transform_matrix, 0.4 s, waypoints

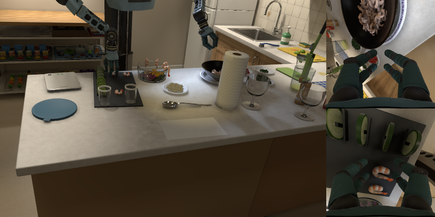R 269 -331 944, 0 0 -100, -95 30 0, 54, tips 19 -35 131, 19 35 131, -19 35 131, -19 -35 131. L 511 307 1073, 57 12 -81, -80 -13 -58, 15, tips 19 16 131, 19 -15 131, -19 -16 131, -19 15 131. Base. Camera 1549 -1264 1570, -59 65 -47, 71 70 9
right matrix: -0.304 -0.953 -0.004 0.269 -0.953 0.304 0.000 -0.331 0.002 0.004 -1.000 0.944; gripper: 0.054; thumb: 0.019 -0.035 0.131; index: 0.019 0.035 0.131; middle: -0.019 0.035 0.131; ring: -0.019 -0.035 0.131
left matrix: 0.179 -0.802 0.570 0.511 -0.984 -0.133 0.122 0.307 -0.022 -0.583 -0.812 1.073; gripper: 0.015; thumb: 0.019 0.016 0.131; index: 0.019 -0.015 0.131; middle: -0.019 -0.016 0.131; ring: -0.019 0.015 0.131
base: 0.000 0.000 0.000

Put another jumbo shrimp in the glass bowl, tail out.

right matrix: -0.306 -0.952 -0.005 0.269 -0.952 0.306 -0.001 -0.330 0.002 0.005 -1.000 0.931; index: 0.019 0.036 0.131
left matrix: 0.172 -0.802 0.572 0.511 -0.985 -0.127 0.118 0.307 -0.022 -0.583 -0.812 1.073; index: 0.019 -0.016 0.131; ring: -0.019 0.016 0.131
